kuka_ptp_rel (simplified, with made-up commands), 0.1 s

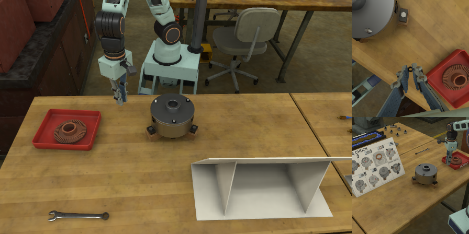R joints 54 20 52 103 -17 66 -66, 468 -91 986, 0 0 -100, 94 -35 0, 12. Torso joints 273. Base. Camera 1079 175 1583, -68 -7 -73, -16 99 6

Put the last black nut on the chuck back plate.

PTP_REL {A1 0.74, A2 -0.31, A3 2.77, A4 -0.28, A5 0.19, A6 1.22, A7 -8.27}
GRIP(0.3)
